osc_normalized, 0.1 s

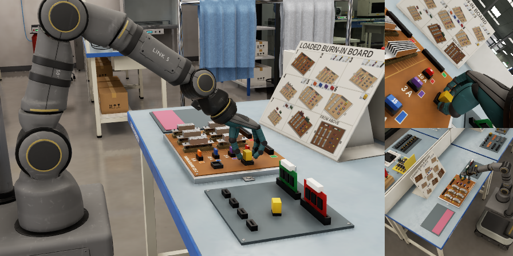R 513 45 840, 8 1 -100, 100 -1 8, 23, tips 13 21 104, 18 56 105, 2 56 105. Base. Camera 143 -912 1185, 23 94 -26, 97 -25 -3

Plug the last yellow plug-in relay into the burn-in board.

[0.000, 0.000, 0.000, 0.000, 0.000, 0.000, 0.37, 0.000, 0.000, 0.000, 0.000, -0.007, 0.001, 0.000, 0.000, 0.000, 0.000, 0.000, 0.000]
